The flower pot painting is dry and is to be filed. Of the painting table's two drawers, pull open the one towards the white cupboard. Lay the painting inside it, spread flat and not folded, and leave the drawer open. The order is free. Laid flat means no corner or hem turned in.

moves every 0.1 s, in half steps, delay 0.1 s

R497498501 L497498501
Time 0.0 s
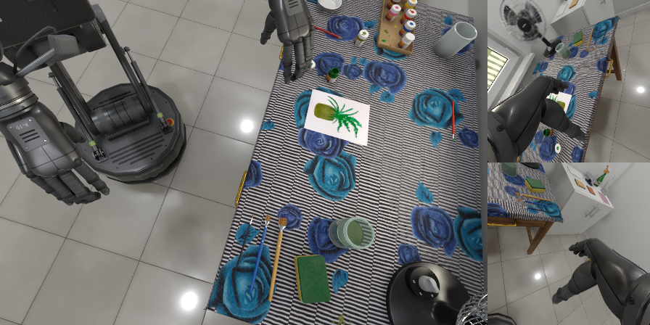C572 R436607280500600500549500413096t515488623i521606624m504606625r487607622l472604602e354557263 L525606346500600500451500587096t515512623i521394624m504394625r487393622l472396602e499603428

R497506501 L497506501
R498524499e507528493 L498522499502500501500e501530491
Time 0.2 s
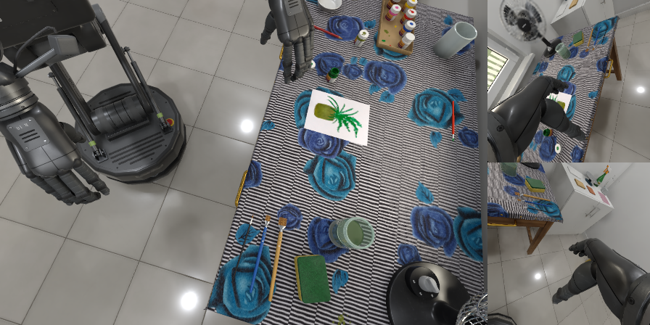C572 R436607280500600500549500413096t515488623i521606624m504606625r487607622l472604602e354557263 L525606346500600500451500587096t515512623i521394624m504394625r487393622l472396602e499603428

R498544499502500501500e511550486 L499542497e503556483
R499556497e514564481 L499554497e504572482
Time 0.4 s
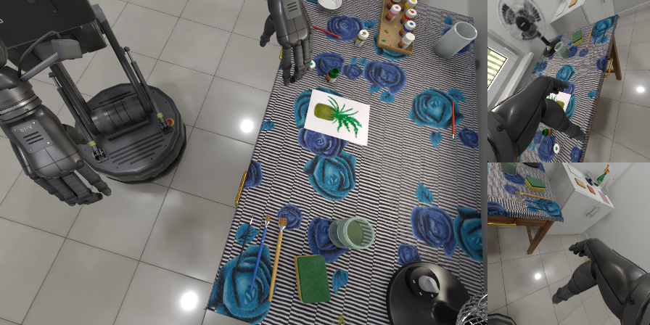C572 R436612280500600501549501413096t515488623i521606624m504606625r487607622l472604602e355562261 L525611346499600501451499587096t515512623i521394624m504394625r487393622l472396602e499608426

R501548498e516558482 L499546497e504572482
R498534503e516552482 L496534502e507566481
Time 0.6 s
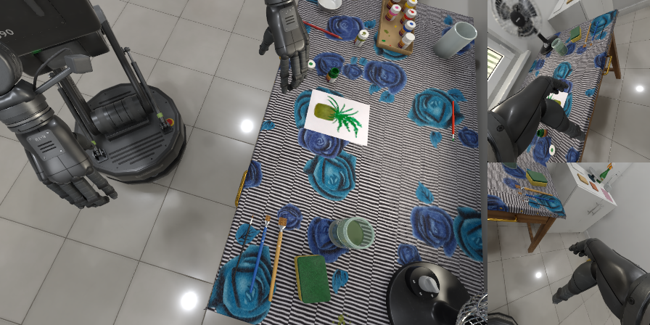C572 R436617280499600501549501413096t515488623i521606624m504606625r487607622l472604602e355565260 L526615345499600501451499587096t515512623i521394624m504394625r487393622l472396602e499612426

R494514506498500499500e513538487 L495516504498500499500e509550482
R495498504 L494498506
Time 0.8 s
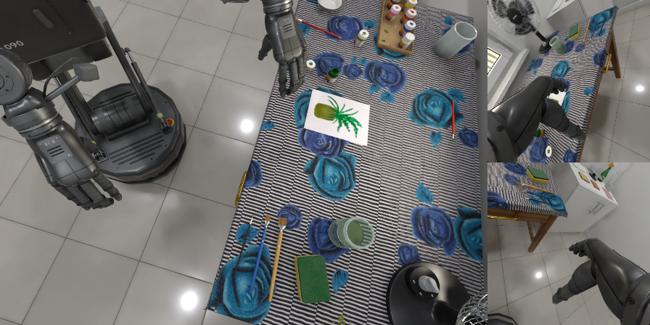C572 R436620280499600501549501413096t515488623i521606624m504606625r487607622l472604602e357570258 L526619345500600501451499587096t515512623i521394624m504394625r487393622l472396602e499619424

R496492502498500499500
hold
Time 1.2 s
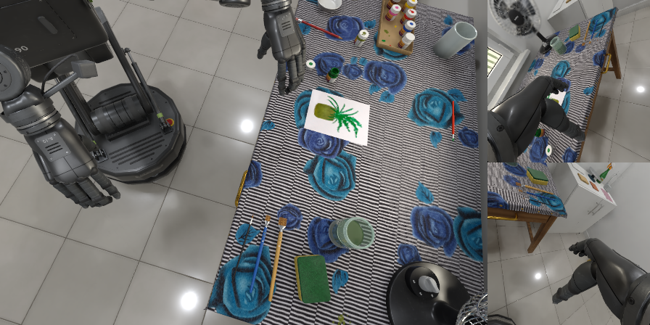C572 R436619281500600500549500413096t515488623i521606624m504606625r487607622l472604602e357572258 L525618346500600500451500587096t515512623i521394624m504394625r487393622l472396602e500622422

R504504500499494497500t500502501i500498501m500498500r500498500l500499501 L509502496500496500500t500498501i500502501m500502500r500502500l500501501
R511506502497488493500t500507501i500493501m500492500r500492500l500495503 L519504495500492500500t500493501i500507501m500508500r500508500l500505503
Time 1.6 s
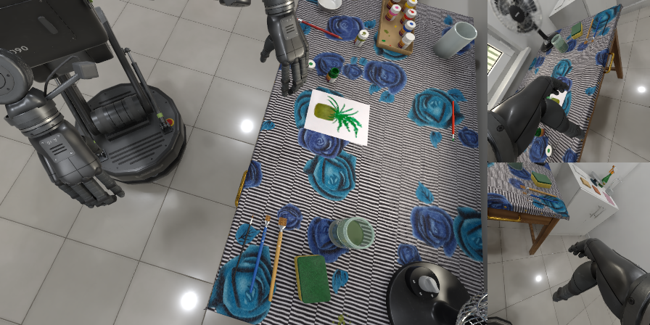C572 R438621281502600499553498415092t515493624i521600626m504601625r488601622l472601604e357573257 L528619345499600500448499586092t515507624i521400626m504399625r487399622l472399604e500621422

R528522503492466486500t500512500i500489500m500488500r500488500l501492504 L546508491501480503500t500488500i500511500m500512500r500512500l501508504
R530524504493464484500t500512500i500489500m500488500r500488500l500492503 L551512489501478503500t500488500i500511500m500512500r500512500l500508503
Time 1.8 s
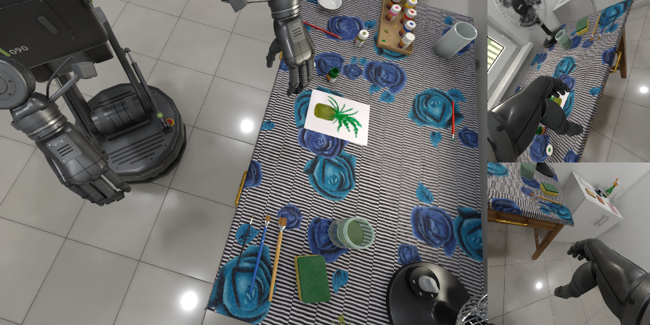C572 R441623281508600496564492424072t515503624i521590625m504591625r488591622l473594607e355576256 L533620344498600501442498581072t515497624i521410625m504409625r488409622l473406607e502618422

R530524504492464483500t500514500i500488500m500488500r500488500l500491502 L557512488501474503500t500486500i500512500m500512500r500512500l500509502
R530522504492464483500t500513500i500489500m500488500r500488500l500488501 L559512487502474504500t500487500i500511500m500512500r500512500l500512501
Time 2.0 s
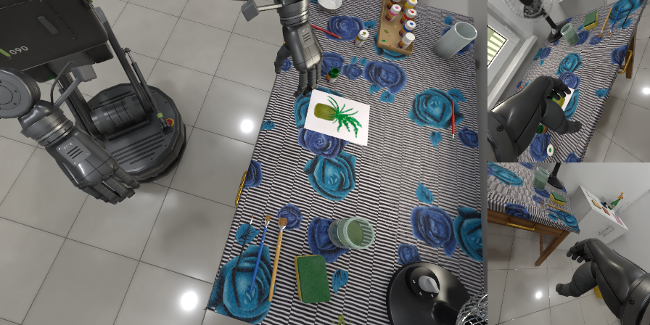C572 R445626281514599495573486433057t515511624i521582626m504583625r488583622l472588609e354580255 L539622342496600501435497576056t515489624i521418626m504417625r488417622l472412609e503615422

R528522503492464483500t500511500i500488500m500488500r500488500l500488500 L559512487502474504500t500494500m500507500r500507500
R530522504493464484500t500509500i500488500m500488500r500488500l500489500 L559512487501474503500t500492499i500504499m500502499r500506500l500508500
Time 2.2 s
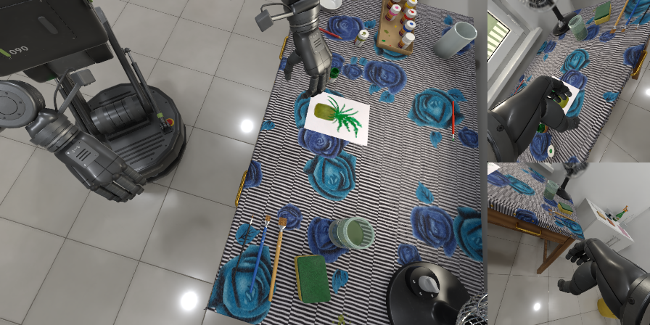C572 R448628281518598494578482440045t515517624i521577626m504577625r488577622l473582610e353581255 L543623341495600502430495572045t515483624i521423626m504423625r488422622l473418610e504612422

R529522502493464484500t500508500i500494500m500495500r500495500l500490500 L559512487501474503500t500501500i500502500m500502500r500502500l500501500
R529522502493466484500t500502500i500496500m500495500r500496500l500495500 L560512490501474503500t500498500i500503500m500504500r500503500l500504500e517470475
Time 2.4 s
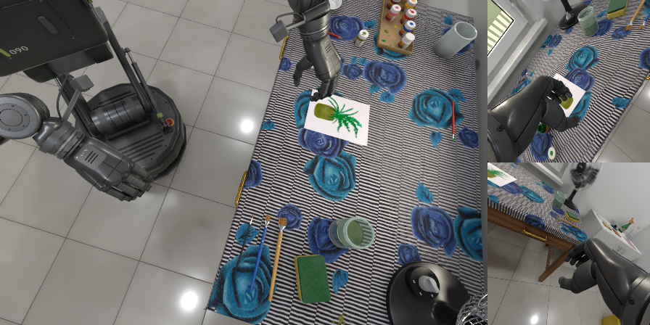C572 R452631281525597494585475454030t515523624i521569626m504569625r488569622l472573609e350586254 L551625339493600502423493563040t515480624i521425625m504424625r488425622l472422609e506603421

R529522502492464483500t500503500l500496500 L562512491501474503500t501490499i500506500
R531524503492464483500t500504499i500496499m500498499 L559514487500474504500t500499500i500501500m500501500l500500499
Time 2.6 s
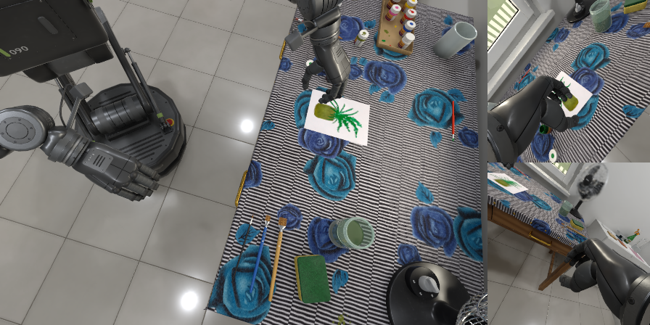C572 R454632282530595495588471462029t515524624i521568626m504568625r488569622l472571609e349588254 L556626338492600502419492558038t515480624i521427625m504426625r488426622l472423609e507601420

R531522503493464484500t500501500i500499500m500499500 L559514484502474504500t500494499i500504499m500502499l500501500
R530522504493464484500t500501500 L555514487502474504500t499504501i500499500m500501500
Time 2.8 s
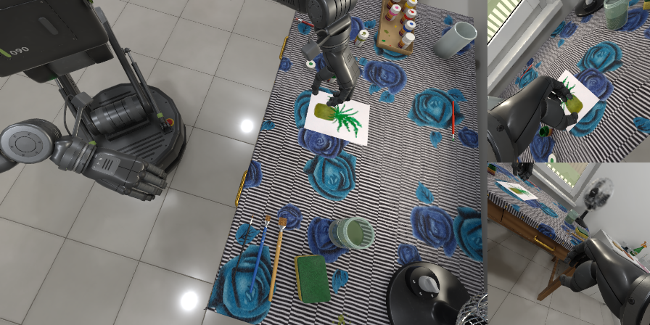C572 R458635282535593496590465475024t515527624i521566625m504567625r488568622l472570609e348591253 L562627337490599501414490550033t516476624i521429625m504427625r488427622l472424609e509606414

R531522503493464484500 L552514487502474504500
R534524502494466482500 L547514492501476503500m500499501
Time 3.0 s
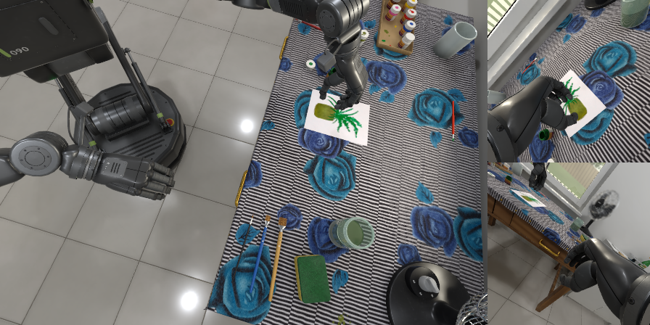C572 R462637282540592498591460487025t515527624i521567626m504567625r488567622l472569609e348594253 L568629335488599501410488542032t515476624i521429625m504428625r488427622l472425609e510609406

R544530506496476476500 L540518492502480501500
R552540506500490469500e516624524 L532522494502484501500
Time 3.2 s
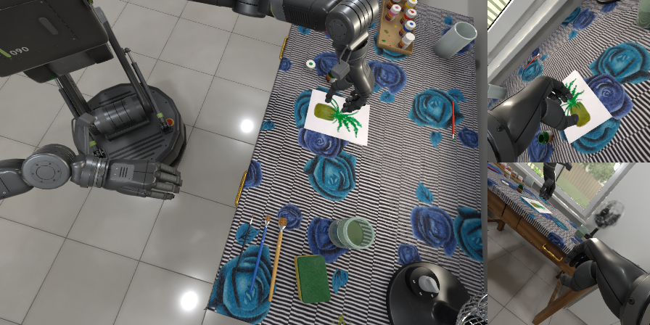C572 R466640282546589501589454498025t515527624i521567626m504566625r488567622l472569609e348595254 L572631334486599500407487535035t515478625i521428625m504428625r488427622l472425609e511610401

R560548509506502464500e517678548 L525524494
R566550508510508461500e520700578 L519526495500494500500
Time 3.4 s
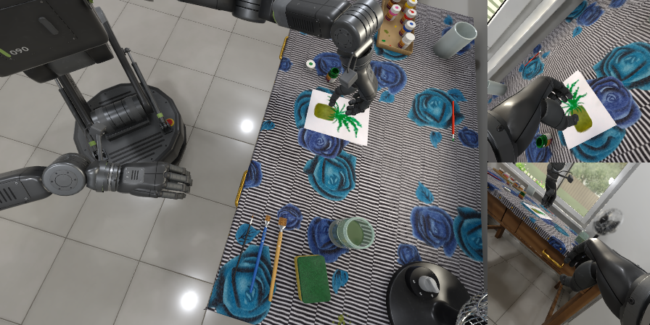C572 R472644283555584502584445500025t515527624i521567626m504566625r488567622l472569609e350606255 L576633333485599500406486530035t515479625i521428625m504427626r488427622l472425609e511611397

R567550509510510461500e527702613 L510528499
R569552507510510461500e536678637 L502530501
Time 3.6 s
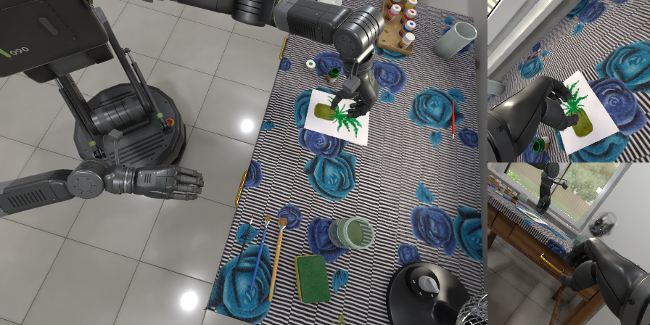C572 R479649283565576503576435496025t515527624i521567626m504566625r488567622l472569609e352624262 L578636332485599500405486529035t515479625i521428625m504427626r488427622l472425609e511611395

R566552503510512461500e545636640 L498528503
R563548504509512463500 L497522501
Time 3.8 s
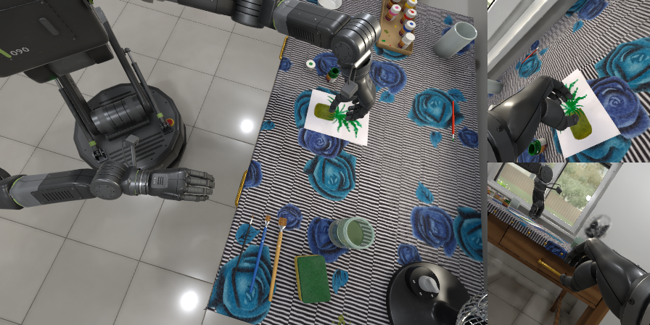C572 R488655284577564503564424491025t515527624i521567626m504566625r488567622l472569609e358648280 L578640333486599500405486529035t515479625i521428625m504427626r488427622l472425609e511613396

R549538504506510471500 L497518501
R533524504505506480500 L498516499
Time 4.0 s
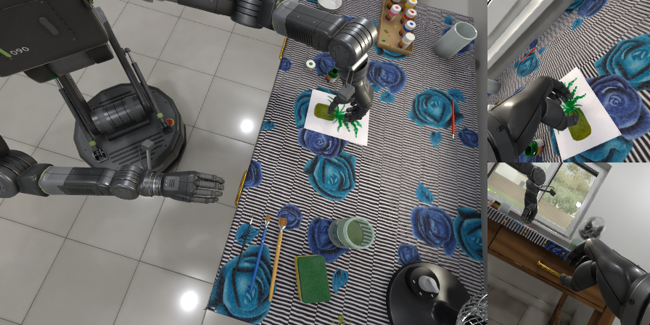C572 R493658284582557502557419488025t515527624i521567626m504566625r488567622l472569609e360652286 L578642333486599500405486529035t515479625i521428625m504427626r488427622l472425609e511614396

R516510501503504488500 L497508501
hold
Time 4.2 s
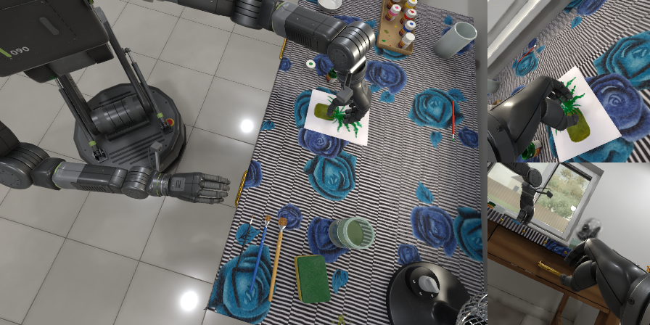C572 R496661284585552502552416486025t515527624i521567626m504566625r488567622l472569609e364655292 L578644333486599500405486529035t515479625i521428625m504428625r488427622l472425609e510614396

R499498502
L497498501
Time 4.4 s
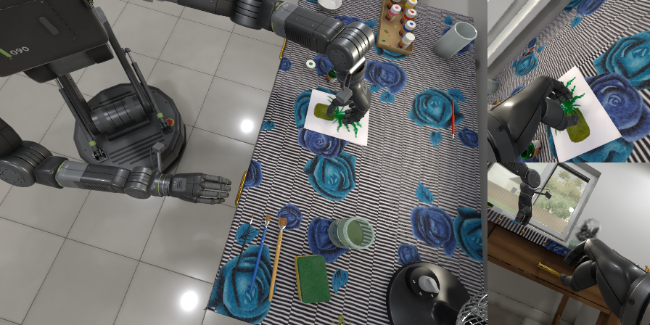C572 R496661284586551501551415485025t515527624i521567626m504566625r488567622l472569609e365655294 L578644333486599500405486529035t515479625i521428625m504428625r488427622l472425609e510614396

hold
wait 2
R497494501
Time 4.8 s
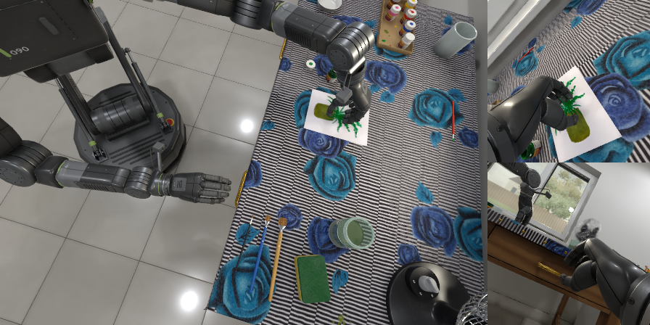C572 R496661284586551501551415485025t515527624i521567626m504566625r488567622l472569609e365655294 L578644333486599500405486529035t515479625i521428625m504428625r488427622l472425609e510614396

hold
hold
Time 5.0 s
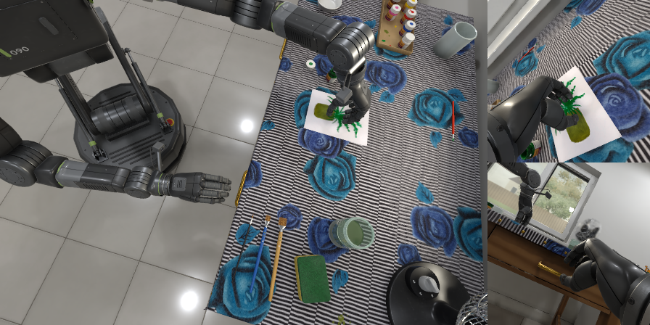C572 R496661284586551501551415485025t515527624i521567626m504566625r488567622l472569609e365655294 L578644333486599500405486529035t515479625i521428625m504428625r488427622l472425609e510614396

hold
R509504501 L483504494500506500500
R521510501 L466508486500512500500
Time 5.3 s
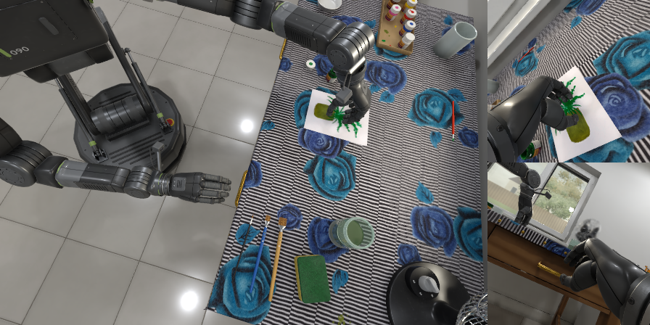C572 R496661284586551501551415485025t515527624i521567626m504566625r488567622l472569609e366655294 L578644333486599500405486529035t515479625i521428625m504428625r488427622l472425609e510615396

R529518502e539478498 L445508475500520500500
R533522499 L428508468501526503500
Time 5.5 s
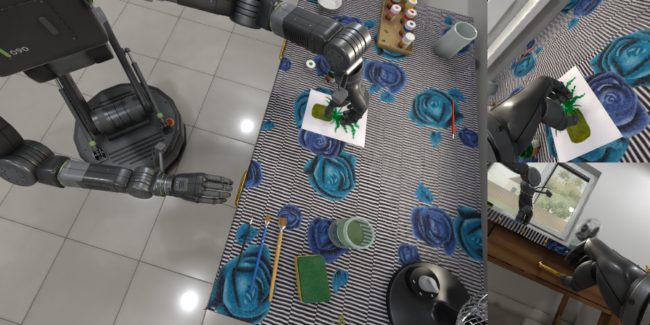C572 R498662284586551501551415485025t515527624i521567626m504566625r488567622l472569609e368654294 L575644332487599500406487532035t515479625i521428625m504428625r488427622l472425609e510615398

R537522497 L418508461501530503500
R538522500t500502500i500496500m500497500r500497500l500497500e553466505 L415506462501530503500m500499501
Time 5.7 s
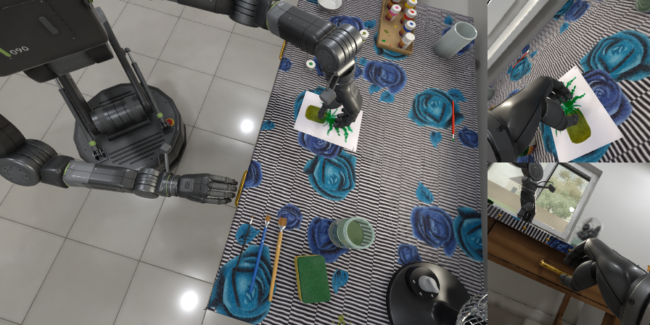C572 R502664284586551501551415485025t515527624i521567626m504566625r488567622l472569609e371652294 L569644329487599501409488539035t515479625i521428625m504428625r488427622l472425609e509616400

R534520502t500504500i500494500m500495500r500495500l500494500e549466504 L415506462501530503500i500499501
R526514500t500504500i500494500m500495500r500495500 L415506462501530503500
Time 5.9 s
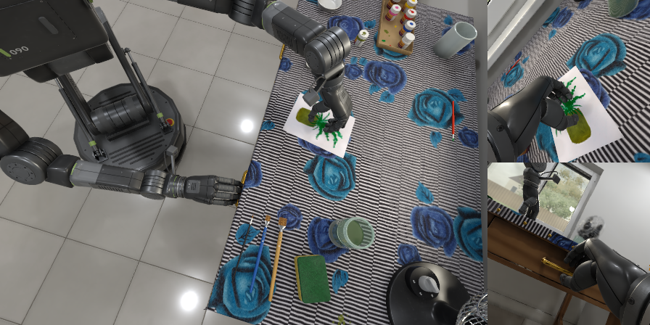C572 R506667284586551501551415485023t515527624i521566626m504566625r488567622l472569609e376649294 L562644325488599503413488548035t515479625i521428625m504428625r488427622l472425609e509617402

R512506500t500504500i500494500m500495500r500495500l500494500 L414508461501532503500
Rt500504500i500494500m500495500r500495500l500494500 L414508461502532504500i501499500
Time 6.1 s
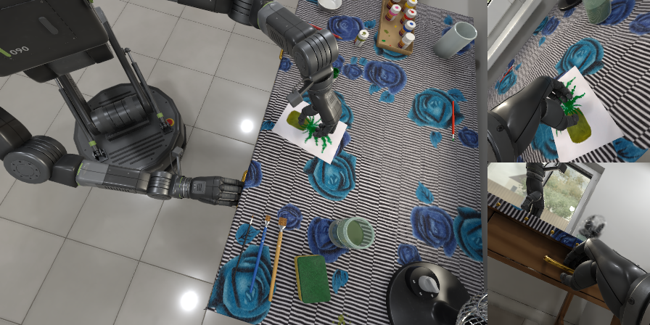C572 R509669284586551501551415485016t515530624i521561626m504562625r488563622l472564609e381646294 L554644322488599504418488556035t515479625i521428626m504428625r488427622l472425609e509617403

Rt500504500i500493500m500495500r500495500l500494500 L414508461502532504500
Rt500504500i500499499m500495500r500494500l500494500 L415508462502532504500
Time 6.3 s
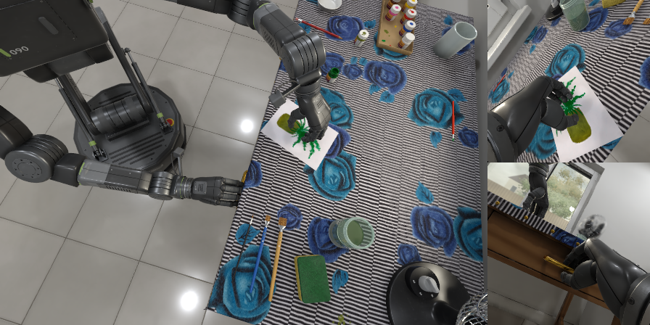C572 R509669284586551501550415485010t515533624i521558626m504558626r488559622l472560610e382645295 L544644318489599506426488566035t515479625i521428625m504428625r488427622l472425609e508619402

Rt500504500m500495500r500494500l500497500 L414508464501530503500e499510490
R494498501t500504500m500495500r500494500l501500499 L418508466501528503500m500498501
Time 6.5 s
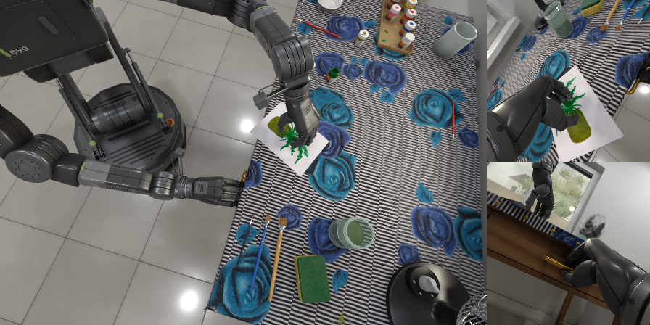C572 R509669284586551501551415485006t515535624i521556626m504555626r488557622l472557610e382645295 L538644315489599507432488572035t515479625i521428625m504428625r488427622l472425609e508619402

R482498503t500504500 L432508473502524504500
R466498510t500505500 L450504479502520504500
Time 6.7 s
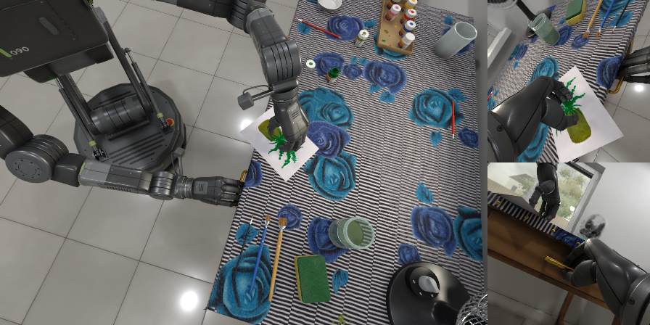C572 R509669284586551501551415485003t515537624i521557625m504552626r487553622l472557610e381646295 L531644312490599507438488578035t515479625i521429625m504429625r488427622l472425609e508620401

R441498516t500506498i500497499m500498499r500498500 L470490488507512507500i501498501
R424498521t502520491i499490496m500494496 L483476494509506508500
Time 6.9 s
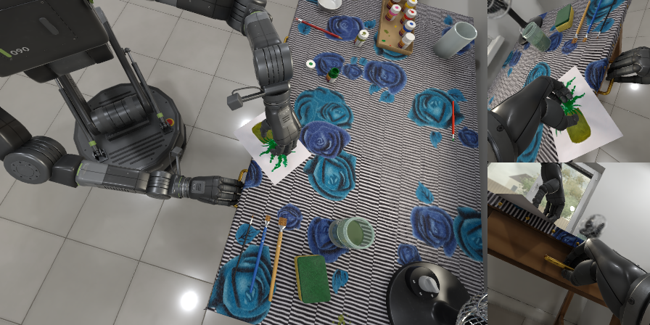C572 R507669284586551501551415485001t515538625i521558625m504551626r487551622l473558609e378648294 L526644310490599508444487582035t515479625i521429625m504429625r488427622l472425609e508621399

R412496521t504531483i499483493m501490494r501494497l500498500 L491466504502500504500m500498501
R411492523t504531482i499483492r501494497 L493466512491500495500i499501500m500501500
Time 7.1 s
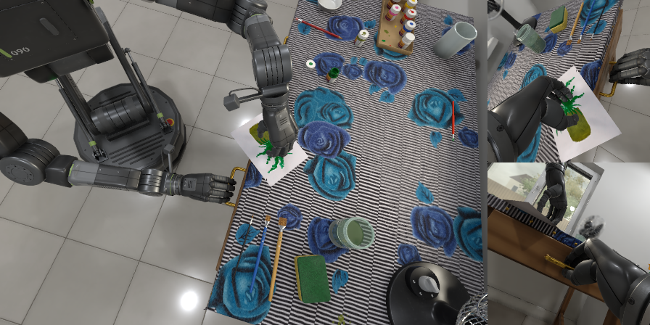C572 R499670286586552501551415485000t516541623i521556624m504550625r487551622l473558609e369654295 L524643309488599512446483583037t515479625i522427626m504427626r488427622l472425609e508621396

R410488524t503528484i499485493l500497499 L491476518482498484500i499501499
R410486524t503527485l500496499 L491486518474498477500m500501499
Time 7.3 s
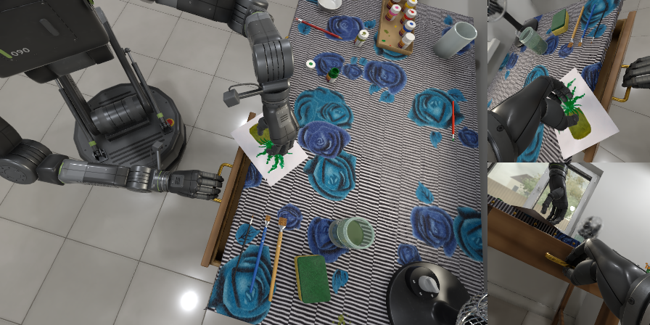C572 R491670289585552501552416485000t516545622i521553624m505547623r488547620l473558609e360660297 L524640310489599510446485583037t515479625i522427626m504426626r488427622l472425609e509620398

R410486524 L488492519470498477500
R410486524m500494497 L488494519470500477500
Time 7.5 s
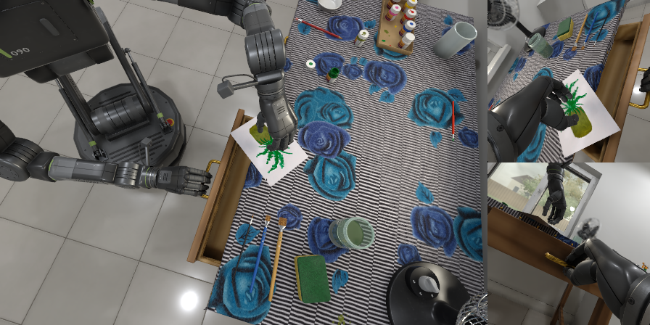C572 R482670291585552500552416486000t516544622i520553623m505547623r488546620l473557609e351664300 L524638312496600501444496583036t515479625i521428625m504428626r488427622l472425609e508618405

R413488524i499486494 L487496518470500477500
R413488524 L486498515470500477500e472488569
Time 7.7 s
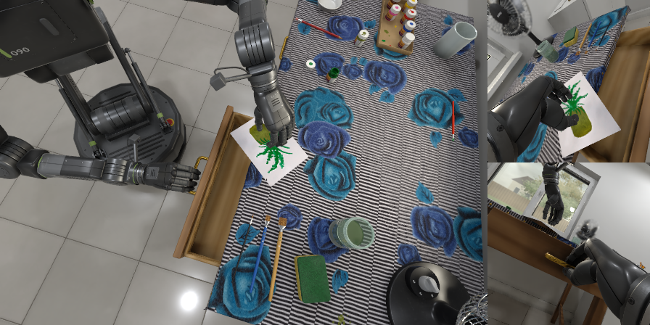C572 R474670294585552500552416486000t516544622i520553623m505546623r488546620l473556609e342666302 L523638313503600491444510583036t515479625i521428625m504428625r488427622l472425609e507615414

R413488524 L485498517471500478500e461530556
R413488524 L487502520471500478500e447570548
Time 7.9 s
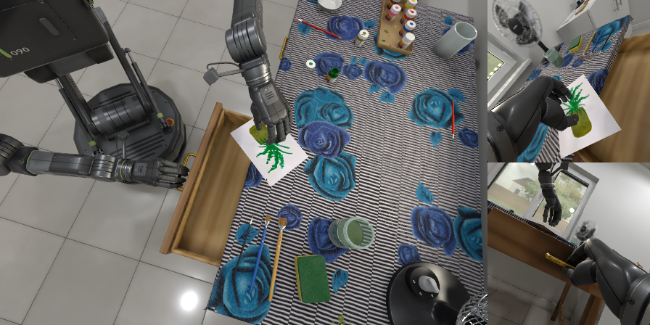C572 R463670297586552501551415486000t516543622i518552623m506546623r488546620l473556609e330667305 L522637314513596477446526580036t515479625i521428625m504428625r488427622l472425609e502615424

R413490524t504530484 L488504523471500478500e434588542
R416490521 L489504522470498477500e423592537
